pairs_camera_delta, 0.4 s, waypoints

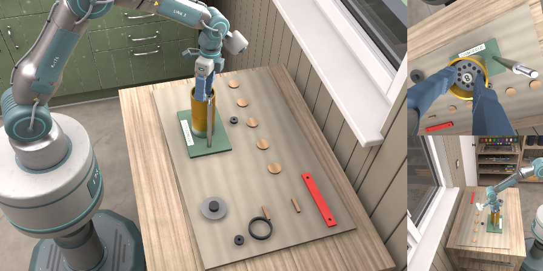R 8 -146 1404, -8 72 69, 41 -61 68, 38. Base. Camera 1182, 0 -64 -77

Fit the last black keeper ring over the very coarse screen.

position x=+0 y=+1 z=+1 rotation rx=+2.8 ry=+0.4 rz=-0.6 grip=-1
